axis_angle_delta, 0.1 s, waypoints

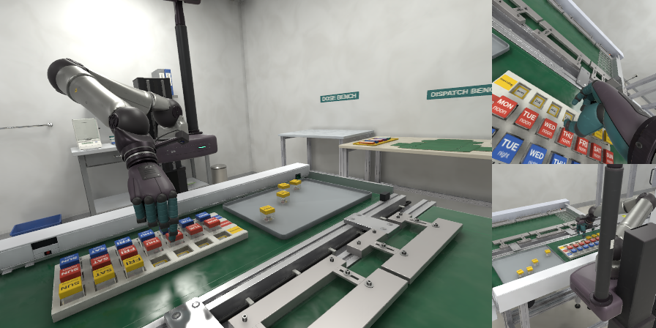R 605 -220 71, 0 0 -100, 100 -2 0, 21, tips 16 22 124, 15 72 125, 7 43 72, -10 41 62, -22 40 56. Base. Camera 1067 -345 286, -80 56 -21, 59 81 -8

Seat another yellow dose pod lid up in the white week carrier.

position: 0.0 4.5 0.3; rotation: -0.01 -0.04 1.00 2.3; gripper: 2.1; thumb: 0.0 0.0 0.0; index: 0.0 0.0 0.0; middle: 0.0 0.1 0.0; ring: 0.0 0.0 0.1; little: 0.0 0.0 0.2
base: -0.1 0.0 0.0
